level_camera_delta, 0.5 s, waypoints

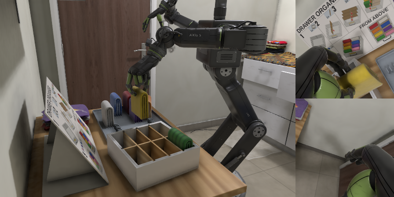R 39 63 1504, 0 100 0, -100 0 -7, 96, tips 15 -12 123, 21 106 124, 4 106 125, -13 107 122, -28 104 102. L -33 257 838, 0 100 0, 89 0 46, 27, tips 15 -25 124, 24 -67 126, 6 -67 125, -10 -43 56, -22 -42 51. Base. Camera 488, 0 32 95, 100 0 0

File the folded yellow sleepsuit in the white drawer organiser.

R500500500500500500500 L599539354500495499486t500490498i499504499m500505498r500501500l501501501 B500500500
